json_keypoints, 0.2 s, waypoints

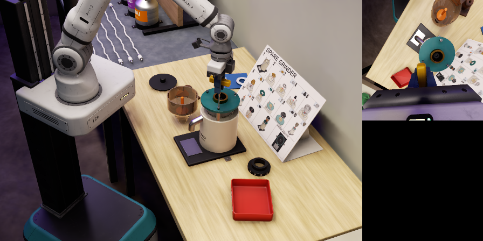R 508 209 302, 1 0 -100, -16 99 0, 16. Base. Camera 1201 -1017 1343, -43 63 -64, 82 57 0
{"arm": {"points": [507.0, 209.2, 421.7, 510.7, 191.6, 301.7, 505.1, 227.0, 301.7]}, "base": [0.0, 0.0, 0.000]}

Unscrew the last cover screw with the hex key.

{"arm": {"points": [507.1, 209.5, 419.5, 510.1, 199.3, 299.5, 505.9, 219.8, 299.5]}}
